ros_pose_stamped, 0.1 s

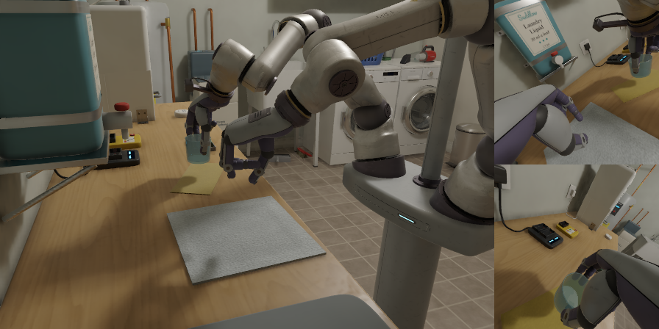R 607 -195 87, 13 1 -99, 1 -100 0, 55, tips 17 13 137, 26 85 138, 5 84 138, -11 28 71. L 623 100 119, 3 -21 -98, -88 46 -13, 6, tips 17 -31 137, 24 -71 138, 5 -36 99, -11 -31 88. Camera 904 692 398, -41 -83 -37, -90 44 0
right_pose: {position: {x: 0.6073, y: -0.1950, z: 0.0874}, orientation: {x: -0.998, y: -0.006, z: -0.065, w: 0.002}}
right_gripper: {position: 0.0550}
right_thumb: {thumb_x: 0.0169, thumb_y: 0.0129, thumb_z: 0.1368}
right_index: {index_x: 0.0255, index_y: 0.0848, index_z: 0.1377}
right_middle: {middle_x: 0.0055, middle_y: 0.0839, middle_z: 0.1381}
right_ring: {ring_x: -0.0110, ring_y: 0.0280, ring_z: 0.0709}
left_pose: {position: {x: 0.6233, y: 0.1001, z: 0.1191}, orientation: {x: 0.511, y: -0.853, z: 0.098, w: 0.040}}
left_gripper: {position: 0.0060}
left_thumb: {thumb_x: 0.0167, thumb_y: -0.0314, thumb_z: 0.1371}
left_index: {index_x: 0.0243, index_y: -0.0715, index_z: 0.1384}
left_middle: {middle_x: 0.0055, middle_y: -0.0362, middle_z: 0.0988}
left_ring: {ring_x: -0.0109, ring_y: -0.0309, ring_z: 0.0883}

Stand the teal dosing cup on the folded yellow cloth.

right_pose: {position: {x: 0.6070, y: -0.1787, z: 0.0670}, orientation: {x: -0.998, y: -0.007, z: -0.064, w: 0.004}}
right_gripper: {position: 0.0403}
right_thumb: {thumb_x: 0.0167, thumb_y: 0.0240, thumb_z: 0.1360}
right_index: {index_x: 0.0252, index_y: 0.0799, index_z: 0.1374}
right_middle: {middle_x: 0.0055, middle_y: 0.0779, middle_z: 0.1366}
right_ring: {ring_x: -0.0109, ring_y: 0.0280, ring_z: 0.0711}
left_gripper: {position: 0.0063}
left_thumb: {thumb_x: 0.0170, thumb_y: -0.0318, thumb_z: 0.1364}
left_index: {index_x: 0.0241, index_y: -0.0718, index_z: 0.1376}
left_middle: {middle_x: 0.0055, middle_y: -0.0369, middle_z: 0.0981}
left_ring: {ring_x: -0.0109, ring_y: -0.0311, ring_z: 0.0878}
